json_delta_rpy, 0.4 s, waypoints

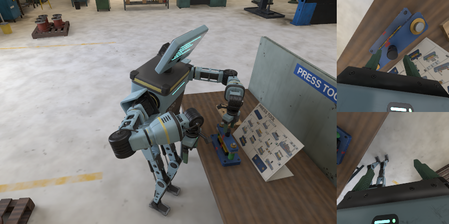R 345 -350 314, 0 1 -100, 0 -100 -1, 110. L 442 50 195, 0 0 -100, 37 93 0, 60. Base. Camera 582 -1029 1087, -37 71 -60, 89 46 0

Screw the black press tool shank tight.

{"right": {"position": {"x": -0.2, "y": -0.1, "z": 0.1}}, "left": {"position": {"x": -25.0, "y": 32.9, "z": 66.9}}, "base": {"forward": 0.1, "left": -0.1, "turn_left": 0.0}}
